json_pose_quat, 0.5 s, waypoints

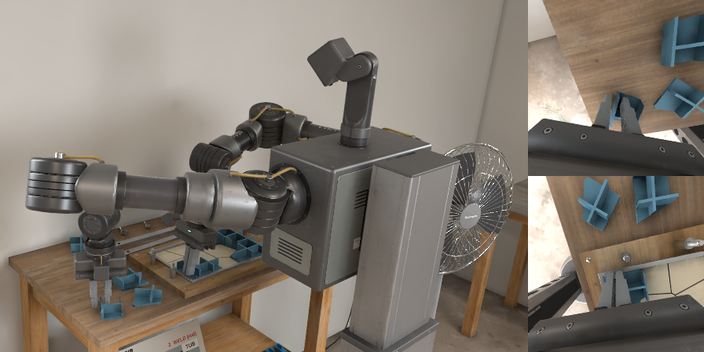R 370 186 41, 0 17 -99, 100 0 0, 3. L 392 424 23, 0 0 -100, -44 -90 0, 17. Base. Camera -739 1078 808, 66 -67 -33, -69 -72 8
{"right": {"position": [0.370, 0.186, 0.041], "rotation": [0.061, -0.705, -0.703, -0.062], "gripper": 0.003}, "left": {"position": [0.392, 0.424, 0.023], "rotation": [0.002, 0.975, -0.224, -0.001], "gripper": 0.017}, "base": [0.000, 0.000, 0.000]}

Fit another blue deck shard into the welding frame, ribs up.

{"right": {"position": [0.369, 0.187, 0.041], "gripper": 0.018}, "left": {"position": [0.391, 0.424, 0.023], "gripper": 0.000}}
